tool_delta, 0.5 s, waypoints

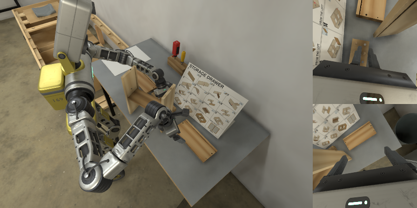R 92 687 372, 45 88 13, 29 0 -96, 110. L 74 930 696, 32 82 -47, -83 0 -56, 20. Base. Camera 1001, 0 80 60, 100 0 0

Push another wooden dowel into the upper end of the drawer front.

R500500500 L490501513 B500500500
